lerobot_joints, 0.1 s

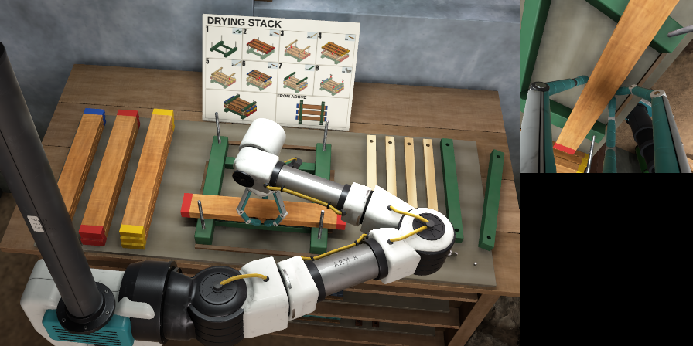R joints 87 68 -85 141 86 -90 -107, 426 -239 65, 2 1 -100, -100 0 -2, 47, tips 0 -46 199, 10 20 195, -10 20 195. Torso joints 285. Base. Camera -348 -327 1302, 59 7 -81, 10 -99 -1
{"j1.pos": 87.5, "j2.pos": 68.3, "j3.pos": -84.6, "j4.pos": 141.2, "j5.pos": 85.7, "j6.pos": -90.5, "j7.pos": -107.3, "grip.pos": 27, "thumb_x.pos": 0.0, "thumb_y.pos": -45.9, "thumb_z.pos": 199.2, "index_x.pos": 9.6, "index_y.pos": 19.6, "index_z.pos": 195.2, "middle_x.pos": -9.6, "middle_y.pos": 19.6, "middle_z.pos": 195.3, "t1.pos": 284.6, "forward.pos": 0.0, "left.pos": 0.0, "turn_left.pos": 0.0}

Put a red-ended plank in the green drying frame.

{"j1.pos": 89.0, "j2.pos": 68.1, "j3.pos": -83.2, "j4.pos": 141.2, "j5.pos": 88.3, "j6.pos": -91.8, "j7.pos": -106.6, "grip.pos": 28, "thumb_x.pos": 0.0, "thumb_y.pos": -47.9, "thumb_z.pos": 199.2, "index_x.pos": 12.6, "index_y.pos": 19.6, "index_z.pos": 195.2, "middle_x.pos": -12.6, "middle_y.pos": 19.6, "middle_z.pos": 195.3, "t1.pos": 284.6, "forward.pos": 0.0, "left.pos": 0.0, "turn_left.pos": 0.0}
